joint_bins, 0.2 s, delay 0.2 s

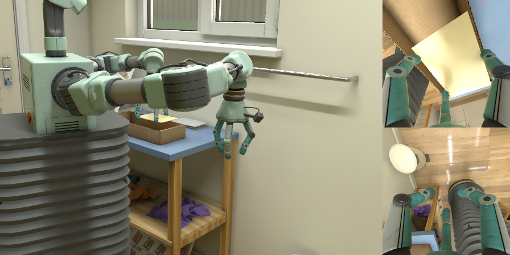R joints 115 69 -108 110 -117 113 18, 423 -392 124, -1 0 -100, -97 26 1, 52, tips 0 -35 147, 30 17 147, -29 17 147. L joints 88 46 -79 116 -129 123 48, 437 209 89, -2 -1 -100, 94 35 -2, 121, tips 0 79 146, 53 -33 150, -54 -34 149. Torso joints 260. Base. Camera -206 -1296 483, 47 85 -26, 88 -48 2

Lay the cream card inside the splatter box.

128 128 128 128 128 128 128 94 128 128 128 128 128 128 128 128 128 128 128 128 128 128 128 128 190 128 128 128 129 129 128 128 128 128 128 128 128 128
